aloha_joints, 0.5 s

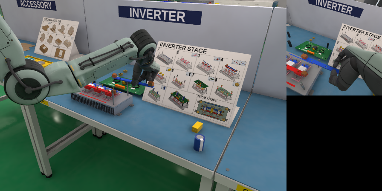R joints 29 12 94 33 -80 -19, 610 -121 140, 0 36 -93, 100 -1 0, 2, tips 23 39 130, 26 67 131, 8 54 76, -14 51 68. Torso joints 763. Base. Camera -75 -586 517, 74 48 -46, 54 -84 0
[0.499, 0.218, 1.633, 0.579, -1.397, -0.332, 0.02, 0.023, 0.039, 0.130, 0.026, 0.067, 0.131, 0.008, 0.054, 0.076, -0.014, 0.051, 0.068, 0.763, 0.000, 0.000, 0.000]

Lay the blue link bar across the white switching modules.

[0.198, 0.096, 1.749, 0.443, -1.253, -0.074, 0.00, 0.024, 0.049, 0.125, 0.026, 0.060, 0.127, 0.008, 0.054, 0.076, -0.014, 0.051, 0.067, 0.763, 0.000, 0.000, 0.000]
